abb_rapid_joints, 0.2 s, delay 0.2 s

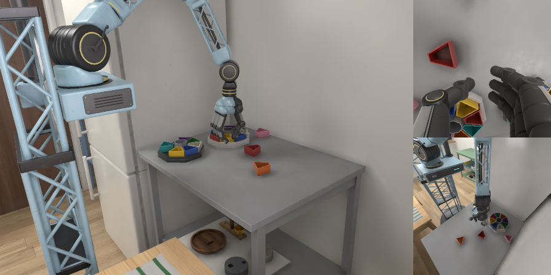R joints -24 53 -23 115 -131 -26 -29, 614 57 91, -6 1 -100, -99 14 6, 28, tips 0 -27 176, 30 25 178, 0 25 178, -30 25 178. Torso joints 672. Camera -128 -1081 579, 46 82 -34, 86 -50 -6
MoveAbsJ [-24.5,53.0,-22.9,114.9,-131.0,-26.0,-28.8], vmax, fine, tool0;
g_MoveTo 28.4;
Set_thumb [0.0,-26.9,175.9];
Set_index [30.3,24.7,177.9];
Set_middle [0.0,24.8,177.7];
Set_ring [-30.3,25.2,178.2];
Set_torso [672.5];

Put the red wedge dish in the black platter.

MoveAbsJ [-18.8,57.4,-23.8,105.5,-136.1,-30.3,-35.2], vmax, fine, tool0;
g_MoveTo 28.7;
Set_thumb [0.0,-26.7,175.8];
Set_index [30.3,25.5,177.8];
Set_middle [0.0,25.5,177.7];
Set_ring [-30.3,25.5,178.1];
